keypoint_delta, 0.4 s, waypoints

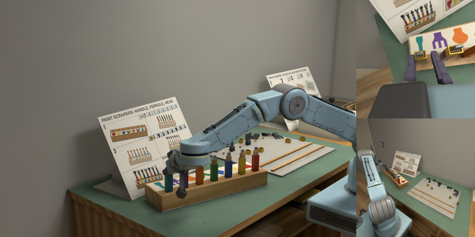R -35 546 1412, -42 57 71, 86 0 51, 29. Base. Camera 1526, 0 26 97, 100 0 0

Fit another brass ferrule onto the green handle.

R500496494501500500501500500 B500500500
